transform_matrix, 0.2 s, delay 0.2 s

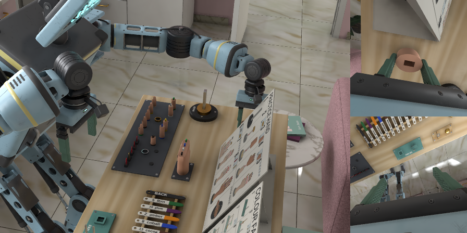R 401 -322 310, 0 0 -100, 0 -100 0, 110. L 686 295 61, 3 -21 -98, -99 -15 0, 57. Base. Camera 1004 -1190 1100, -31 77 -56, 92 39 3
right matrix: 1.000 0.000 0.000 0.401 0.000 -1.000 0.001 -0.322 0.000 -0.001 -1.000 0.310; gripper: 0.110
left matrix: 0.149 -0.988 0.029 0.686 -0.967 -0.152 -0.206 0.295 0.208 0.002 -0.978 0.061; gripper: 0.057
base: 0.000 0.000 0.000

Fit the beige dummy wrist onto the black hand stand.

right matrix: 1.000 0.000 0.000 0.401 0.000 -1.000 0.000 -0.321 0.000 0.000 -1.000 0.310
left matrix: 0.332 -0.940 0.071 0.663 -0.920 -0.340 -0.194 0.306 0.207 -0.001 -0.978 0.077; gripper: 0.047
